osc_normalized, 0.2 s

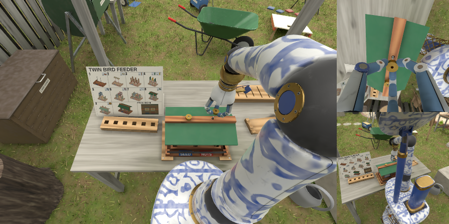R 394 -49 1074, 1 0 -100, -94 34 -1, 21, tips 0 -20 147, 16 8 146, -16 9 146. Base. Head 0 54. Camera 13 151 1593, 59 0 -81, 0 -100 0

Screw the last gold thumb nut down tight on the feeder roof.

[0.000, 0.000, 0.000, 0.000, 0.000, 0.000, 0.92, 0.000, 0.000, 0.000, 0.000, 0.000, 0.000, 0.000, 0.000, 0.000, 0.000, 0.000, 0.000, 0.000, 0.000]
